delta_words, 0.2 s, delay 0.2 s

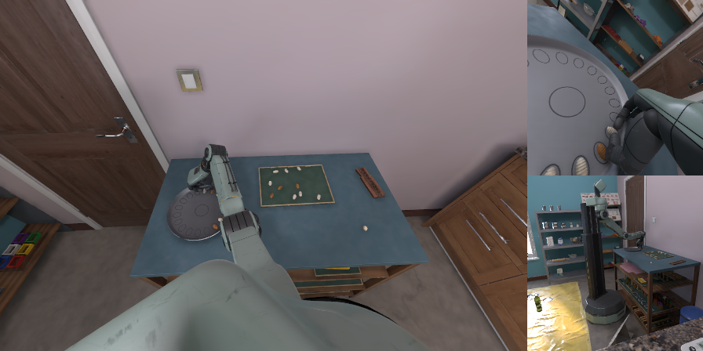R -284 775 564, 10 99 11, -99 10 -3, 1, tips 22 41 128, 25 69 131, 8 53 78, -13 51 69. Base. Camera 1602, 0 76 65, 100 0 0

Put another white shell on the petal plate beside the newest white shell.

R right 0 open 5t500497500i499505500m500499510r500498508 B500500500
